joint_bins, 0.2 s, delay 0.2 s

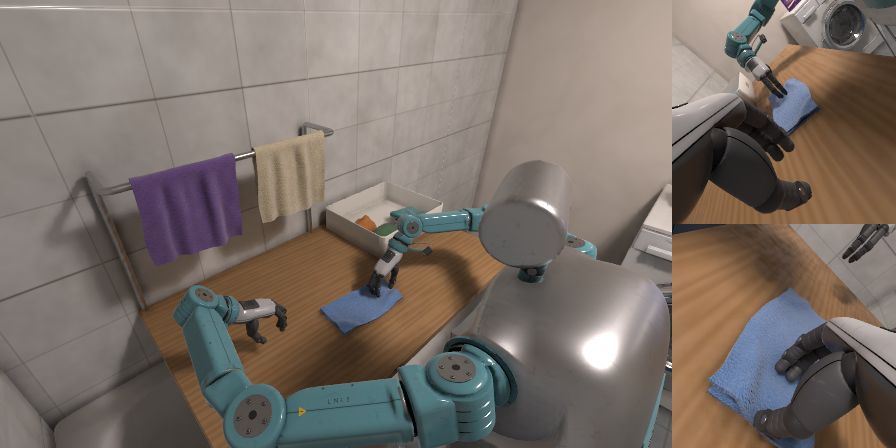R joints 89 40 -83 97 100 -56 -35, 518 -85 20, 0 3 -100, 8 100 3, 46, tips 15 16 125, 21 77 125, 4 77 125. L joints 88 56 -65 68 127 -90 -81, 545 315 102, -2 -23 -97, 6 97 -23, 36, tips 15 -21 124, 21 -72 125, 4 -72 125. Torso joints 185. Base. Camera 4 574 762, 64 -57 -51, -67 -74 -1

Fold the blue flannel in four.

128 127 128 128 128 128 129 86 128 129 128 128 126 128 128 127 128 128 128 128 128 128 128 128 96 128 128 128 128 128 128 128 128 128 128 128 128 128
